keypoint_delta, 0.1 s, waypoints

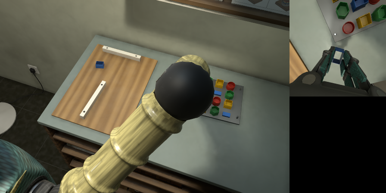R 152 997 653, 0 100 1, 55 1 -83, 27. Base. Camera 1091, 1 82 57, 100 -1 0

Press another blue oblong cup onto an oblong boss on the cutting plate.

R584499498516501500487500497 B500500500
